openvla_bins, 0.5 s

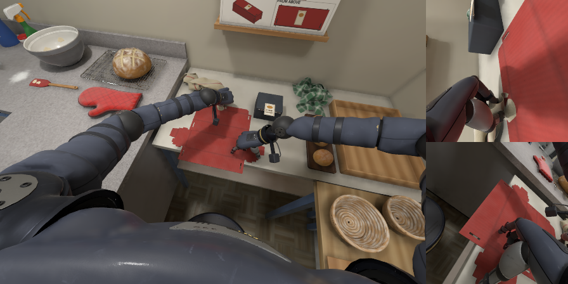R 135 52 686, 8 52 85, -97 -16 19, 69, tips 15 -12 123, 15 100 125, 6 43 75, -10 40 66, -22 39 60. L 49 -206 840, -16 -11 98, -96 24 -13, 0, tips 14 -35 123, 17 -49 125, 6 -44 64, -10 -41 57, -22 -41 52. Base. Camera 635, 0 -51 -86

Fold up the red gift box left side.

128 128 128 128 128 128 172 128 128 128 128 128 128 128 128 128 128 128 128 128 128 128 130 119 133 132 127 126 0 128 128 128 128 128 128 128 128 127 127 126 127 128 128 128 128 128 128
